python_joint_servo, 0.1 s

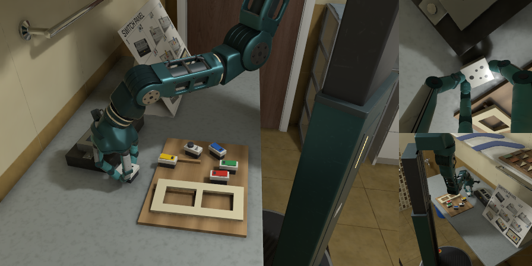R joints -73 15 77 -19 -56 -150, 239 419 30, 0 0 -100, -66 -75 0, 30, tips 0 -9 153, 45 26 153, -8 5 153. Torso joints 796. Base. Camera -264 747 572, 51 -63 -59, -77 -64 2
arm.servo_j([-1.273, 0.254, 1.345, -0.331, -0.970, -2.615])
arm.gripper.move(0.030)
arm.move_thumb(0.000, -0.009, 0.153)
arm.move_index(0.045, 0.026, 0.153)
arm.move_middle(-0.008, 0.005, 0.153)
torso.move(0.796)
base.move(0.000, 0.000, 0.000)

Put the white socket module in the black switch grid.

arm.servo_j([-1.273, 0.255, 1.341, -0.331, -0.967, -2.613])
arm.gripper.move(0.015)
arm.move_thumb(0.000, -0.005, 0.150)
arm.move_index(0.026, 0.015, 0.151)
arm.move_middle(-0.003, 0.002, 0.151)
